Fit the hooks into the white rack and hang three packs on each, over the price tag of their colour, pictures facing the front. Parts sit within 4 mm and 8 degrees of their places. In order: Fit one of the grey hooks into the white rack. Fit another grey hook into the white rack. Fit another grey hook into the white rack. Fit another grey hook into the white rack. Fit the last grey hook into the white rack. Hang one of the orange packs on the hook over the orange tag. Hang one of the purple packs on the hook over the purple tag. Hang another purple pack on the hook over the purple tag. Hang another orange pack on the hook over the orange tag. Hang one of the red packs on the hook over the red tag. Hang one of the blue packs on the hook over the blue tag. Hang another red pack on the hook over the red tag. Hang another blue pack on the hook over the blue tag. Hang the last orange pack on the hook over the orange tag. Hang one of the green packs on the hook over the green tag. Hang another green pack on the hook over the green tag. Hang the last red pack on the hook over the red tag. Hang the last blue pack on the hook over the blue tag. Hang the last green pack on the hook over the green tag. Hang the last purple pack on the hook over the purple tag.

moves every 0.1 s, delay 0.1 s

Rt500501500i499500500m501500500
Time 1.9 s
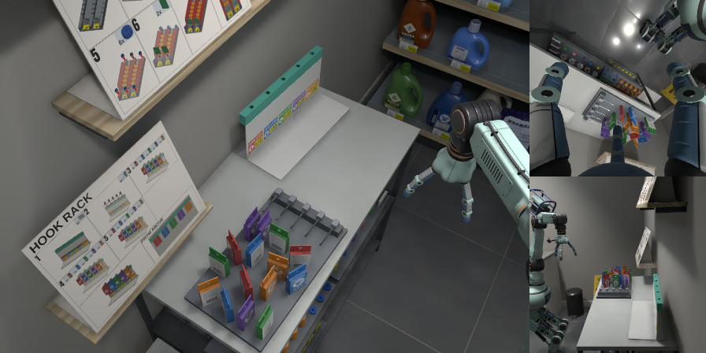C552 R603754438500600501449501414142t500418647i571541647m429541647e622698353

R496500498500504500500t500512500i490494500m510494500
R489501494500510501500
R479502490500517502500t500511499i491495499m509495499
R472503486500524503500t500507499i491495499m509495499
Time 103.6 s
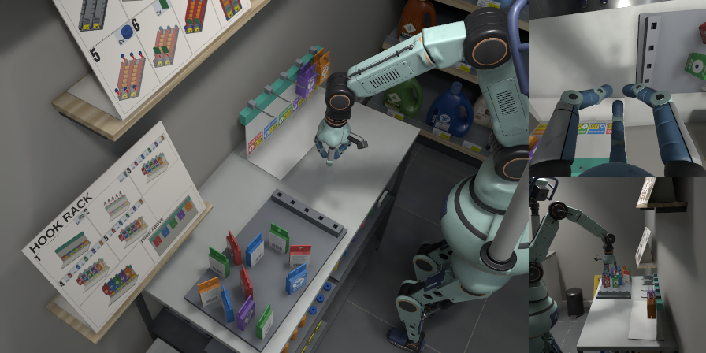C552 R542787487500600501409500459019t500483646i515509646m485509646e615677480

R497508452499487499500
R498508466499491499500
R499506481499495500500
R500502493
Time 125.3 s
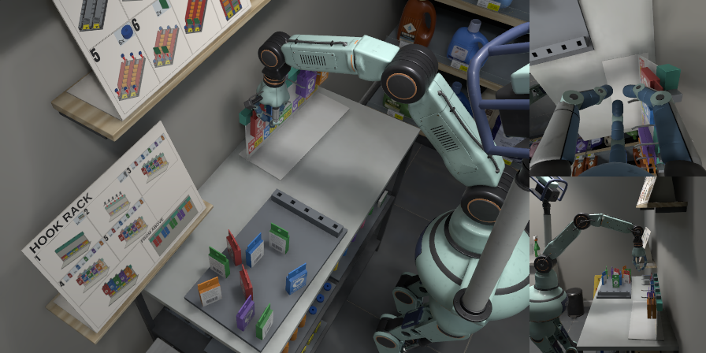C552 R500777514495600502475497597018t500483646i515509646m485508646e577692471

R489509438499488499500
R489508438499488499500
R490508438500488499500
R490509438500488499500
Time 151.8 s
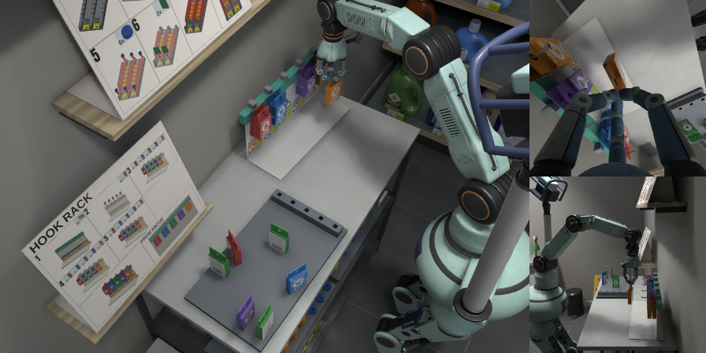C552 R550775569505600500493500400000t500495644i507506645m494502644e593697497

hold
hold
hold
B500498500
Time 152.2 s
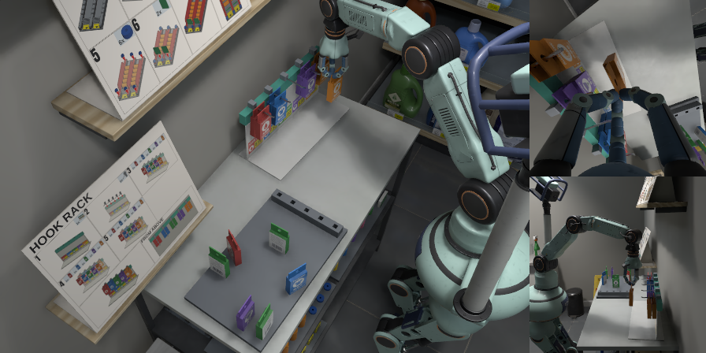C552 R550775570505600501496501400000t500495644i507506645m494502644e594697498

B499491500
B498483500
B498476500
B498472500
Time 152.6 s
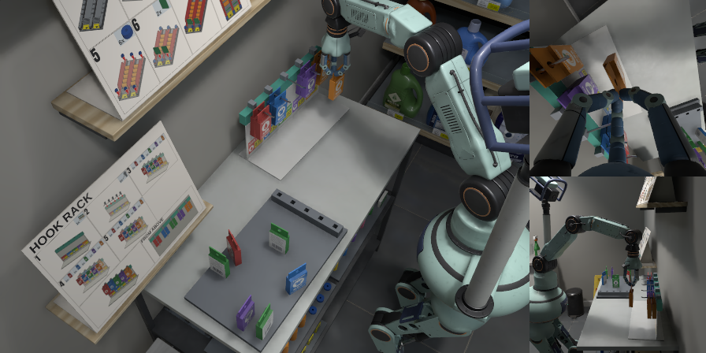C552 R554775575505600501495501400000t500495644i507506645m494502644e597697503

B498471500
B498475500
B498482500
B499491500
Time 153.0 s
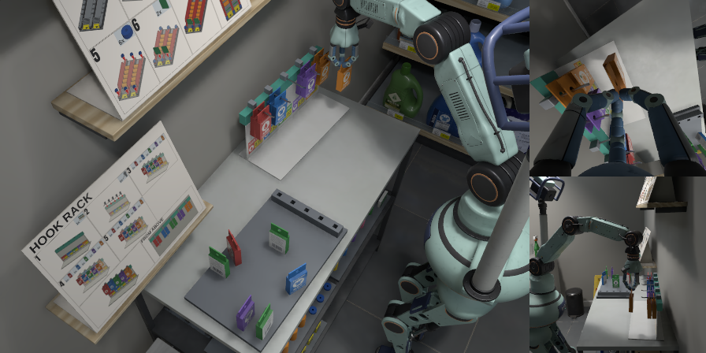C552 R560775585505600500495501400000t500495644i507506645m494502644e603697512

hold
hold
hold
hold
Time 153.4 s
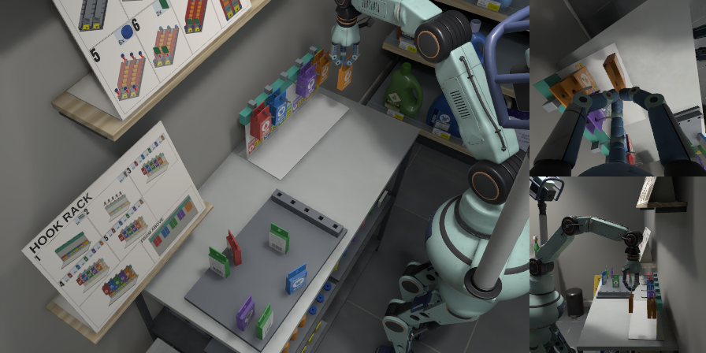C552 R560775585505600501495501400000t500495644i507506645m494502644e604697512

hold
hold
hold
R494503504
